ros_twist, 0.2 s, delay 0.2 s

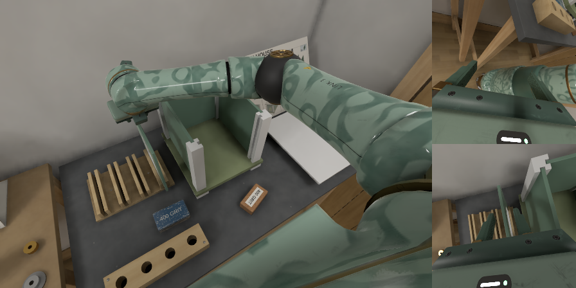R 604 -64 1087, 59 0 -81, 1 -100 1, 40. L 110 351 786, 54 -58 -62, -41 -82 40, 110. Base. Head -30 51. Camera 93 -37 1515, 55 -31 -78, -50 -87 0

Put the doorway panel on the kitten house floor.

right_twist: {linear: {x: -0.001, y: 0.000, z: -0.006}, angular: {x: 0.00, y: 0.00, z: 0.00}}
right_gripper: {position: 0.040}
left_twist: {linear: {x: 0.000, y: 0.000, z: 0.000}, angular: {x: 0.00, y: 0.00, z: 0.00}}
left_gripper: {position: 0.110}
cmd_vel: {linear: {x: 0.000, y: 0.000}, angular: {z: 0.00}}
head: {pan: 0.00, tilt: 0.00}
